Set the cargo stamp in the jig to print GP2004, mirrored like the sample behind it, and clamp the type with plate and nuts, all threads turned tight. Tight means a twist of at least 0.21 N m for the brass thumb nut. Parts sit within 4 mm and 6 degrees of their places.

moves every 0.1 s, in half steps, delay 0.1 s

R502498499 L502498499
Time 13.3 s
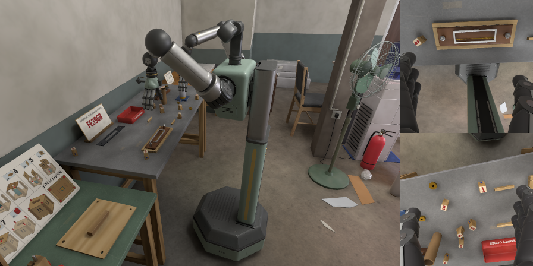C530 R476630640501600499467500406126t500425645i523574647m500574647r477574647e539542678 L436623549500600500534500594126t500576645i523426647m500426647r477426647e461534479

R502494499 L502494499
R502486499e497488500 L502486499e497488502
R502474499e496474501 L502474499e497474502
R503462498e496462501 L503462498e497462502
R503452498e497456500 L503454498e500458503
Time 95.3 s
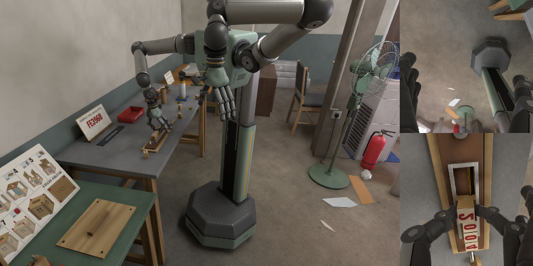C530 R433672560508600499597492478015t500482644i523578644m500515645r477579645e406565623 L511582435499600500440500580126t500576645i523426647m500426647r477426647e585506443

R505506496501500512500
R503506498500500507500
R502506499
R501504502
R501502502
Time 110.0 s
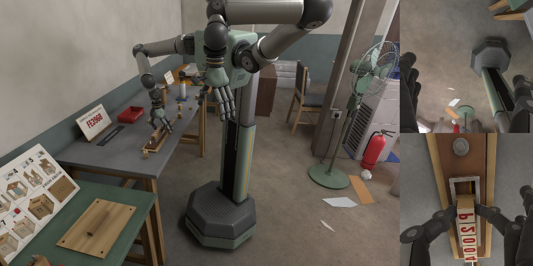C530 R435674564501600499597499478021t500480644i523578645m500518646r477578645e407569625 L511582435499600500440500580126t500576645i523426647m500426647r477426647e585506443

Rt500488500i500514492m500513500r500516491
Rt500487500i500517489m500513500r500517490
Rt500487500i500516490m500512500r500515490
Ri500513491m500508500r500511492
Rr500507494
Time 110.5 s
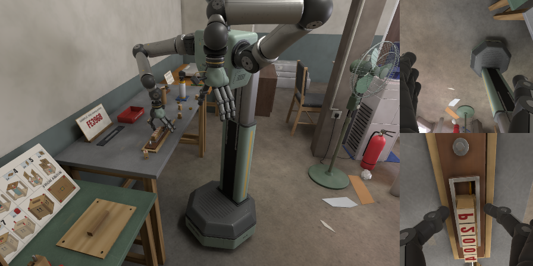C530 R435674564501600499597499478049t500466645i523596634m500533646r477596634e407570625 L511582435499600500440500580126t500576645i523426647m500426647r477426647e585506443

R501498502i500504496
R503492500r500501499
R500476497i500501499
R498460487500506500500i500504496r500502498e494476485
R495446462501520502500i500504496r500504496
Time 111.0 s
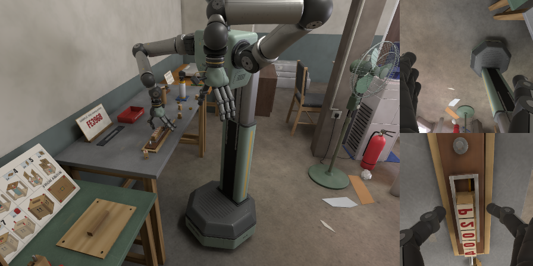C530 R435671564501600499597499477056t500462644i523599632m500536646r477600632e406569625 L511582435499600500440500580126t500576645i523426647m500426647r477426647e585506443

R491442433500534500500e487466431
R484458403500548500500i500503498r500503498e488462401
R480476384501558502500i500502498e493478384
R480490376500562500500i500504496r500504496e503492382
R482498380500562500500i500502498r500502498e511488386
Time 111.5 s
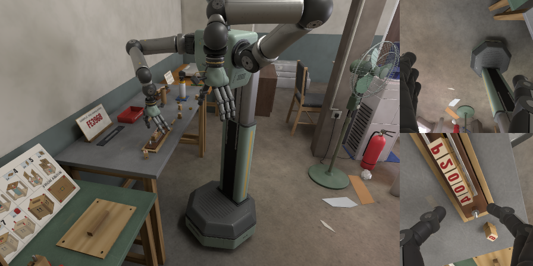C530 R431661540500600500580500440056t500462644i523601631m500536646r477601631e403560604 L511582435499600500440500580126t500576645i523426647m500426647r477426647e585506443

R480500384498560501500e519492390
R482506392498556501500e525508401
R485516407498550501500
R486524426498540501500
R491530460498522501500
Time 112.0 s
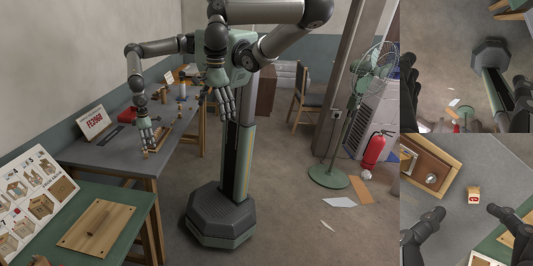C530 R426663510500600500539501408056t500462644i523603629m500536646r477602629e409561577 L511582434499600500440500580126t500576645i523426647m500426647r477426647e585506443

R496526488498508501500
R498514501
hold
hold
hold
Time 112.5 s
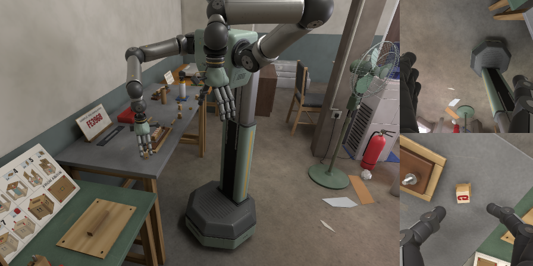C530 R425668506499600500533500405056t500462644i523603629m500536646r477602629e411565571 L511582435499600500440500580126t500576645i523426647m500426647r477426647e585506443

R504512505t500502500m500498500
R503526508t500506500m500494500
R503538510t500509500m500491500
R503544510499500498500t500511500m500489500
R501538509t500511500m500488500
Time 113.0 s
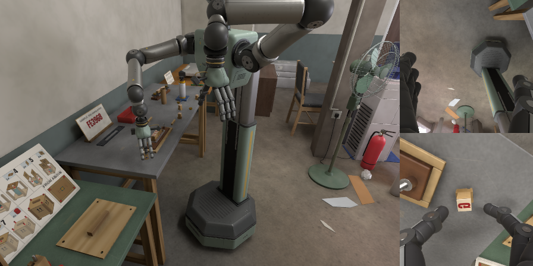C530 R425674507500600500533500406045t500467645i523603629m500530647r477602629e412568571 L511582435499600500440500580126t500576645i523426647m500426647r477426647e585506443

R501526504t500511500m500488500
R501512502t500511500m500489500
Rt500509500m500495500
Rt500504500m500496500
Rt500504499i500499501m500491497
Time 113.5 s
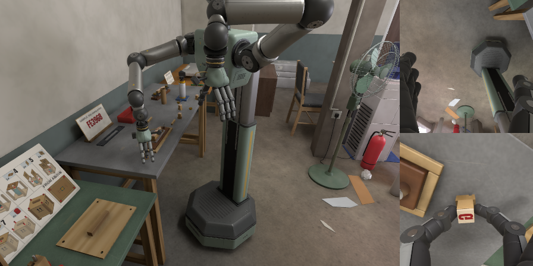C530 R425679508500600500533500406020t500480645i523603629m500517647r477602629e413572571 L511582435499600500440500580126t500576645i523426647m500426647r477426647e585506443

Rt500514494i500495505m500475488r500495504
Rt500523489i500494505m500463479r500494505
Rt500521490i500494505m500468482r500494505
Rt500520491i500494505m500469484r500494505
Ri500494505m500470485r500494505
R501498504t500519492i500493505m500471485r500493505
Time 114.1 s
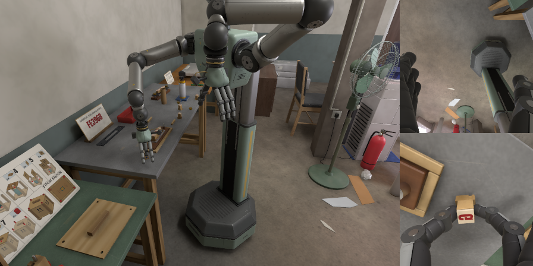C530 R425679508500600500533500406016t500482644i523597634m500515646r477596634e412572571 L511582435499600500440500580126t500576645i523426647m500426647r477426647e585506443

Rt500518492i500494504r500493504
Rr500494504
Ri500496503m500472486r500493504
Ri500495503r500493504
R500488503t500517493i500496502r500495502
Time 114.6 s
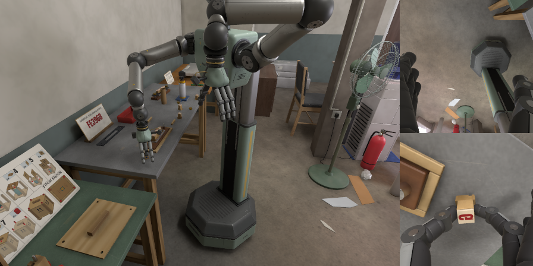C530 R425679508500600500533500406016t500482644i523589640m500515646r477587641e412572572 L511582435499600500440500580126t500576645i523426647m500426647r477426647e585506443

R500472503i500499500r500497502
R502448506500498500500i500499500r500497501e491468504
R505422514500494500500i500497502r500496502e485450513
R506408535499486498500i500495502r500498501e476444539
R508410563496474498500r500498501e471444570 Le495492504
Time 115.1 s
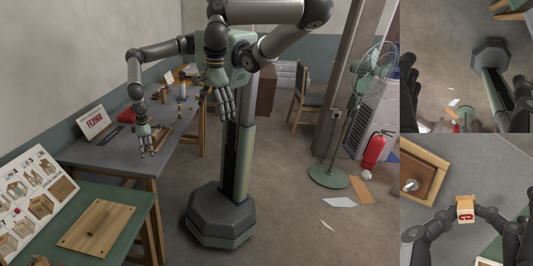C530 R426669509500600500535500406016t500482644i523584642m500515646r477580644e410565574 L511582434499600500440500580126t500576645i523426647m500426647r477426647e585506443

R515428593495462496500
R517456613492452496500i500497501r500499500
R520482624494448495500
R520494626494446495500
R519498622495446494500
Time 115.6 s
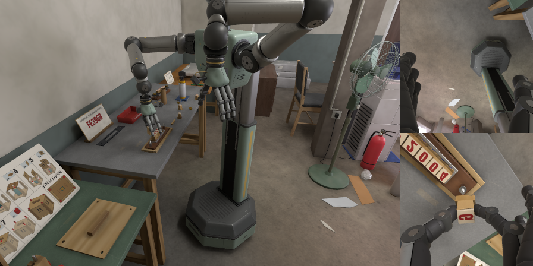C530 R430653534504600494566493425016t500482644i523579644m500515646r477578645e403555602 L511582435499600500440500580126t500576645i523426647m500426647r477426647e585505444

R522502622497448492500e516496624
R520508616497450492500e524500616
R518520608497452492500e532510610
R514534588498462494500e528518581
R510552562499474496500e518520546
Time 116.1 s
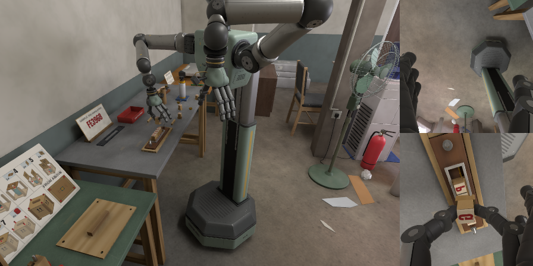C530 R435655565513599493593485465016t500482644i523578645m500515646r477578645e409556636 L511581435499600500440500580126t500576645i523426647m500426647r477426647e585505444

R506556535500484497500e507522517
R503544515e501520502
R502528503500498500500e498512494
Re498504494
hold
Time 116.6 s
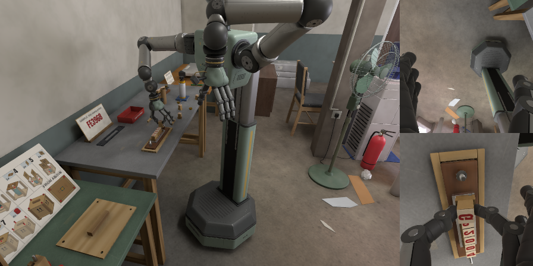C530 R436667574517598495596483478016t500482644i523578645m500515646r477578645e411561642 L510582435499600500440500580126t500576645i523426647m500426647r477426647e585505444

R501498502
hold
R499504496498502501500
R498510484497504502500
R498512480
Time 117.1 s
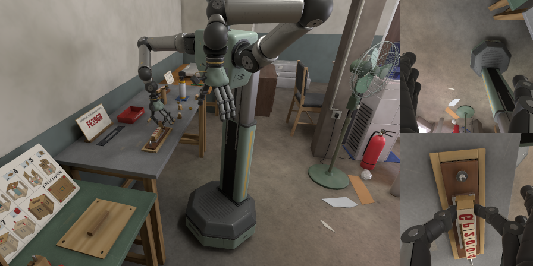C530 R436668574516598494596483478016t500482644i523578645m500515646r477578645e411561642 L511582435499600500440500580126t500576645i523426647m500426647r477426647e585505444

R498508484
R500506490
R502504499498500501500
R501504502
R501506502
